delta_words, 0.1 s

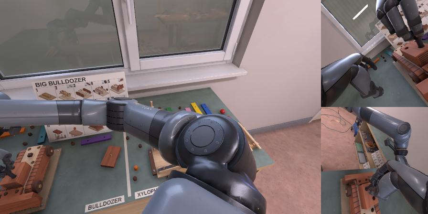R -499 466 215, 1 100 5, -52 5 -85, 9, tips 17 30 123, 24 56 124, 6 54 125, -14 43 56. L -651 510 180, -8 94 33, 24 34 -91, 35, tips 17 -11 123, 27 -81 125, 6 -44 75, -13 -41 67. Base. Head -58 42. Camera 636, 0 67 74, 100 0 0

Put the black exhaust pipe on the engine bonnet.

R right 1 down 9 close 9t501519494i499490496m500490495r500500500 L right 0 open 1t500501500i500500500m500500500r500500500 B500500500
